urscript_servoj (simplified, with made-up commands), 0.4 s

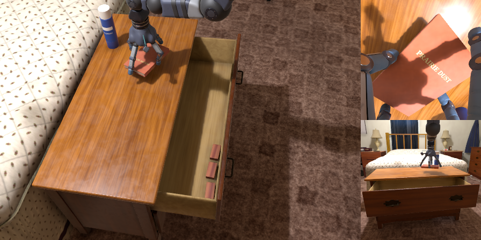R joints -23 14 77 0 -90 11, 352 150 247, 1 0 -100, 98 21 1, 90, tips 0 -55 146, 96 0 143, 0 51 146, -96 0 143. Torso joints 566. Base. Camera -480 729 1158, 46 -40 -80, -70 -71 -5
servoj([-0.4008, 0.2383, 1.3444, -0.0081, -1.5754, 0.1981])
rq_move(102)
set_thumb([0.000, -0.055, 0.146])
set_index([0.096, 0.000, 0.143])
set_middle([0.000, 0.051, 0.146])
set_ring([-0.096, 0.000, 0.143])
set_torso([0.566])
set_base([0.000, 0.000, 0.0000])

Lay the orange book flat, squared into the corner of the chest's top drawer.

servoj([-0.1977, 0.0331, 1.6147, -0.0005, -1.6464, -0.1630])
rq_move(127)
set_thumb([0.000, -0.030, 0.142])
set_index([0.091, 0.000, 0.145])
set_middle([0.000, 0.016, 0.137])
set_ring([-0.091, 0.000, 0.145])
set_base([0.000, 0.000, -0.0001])
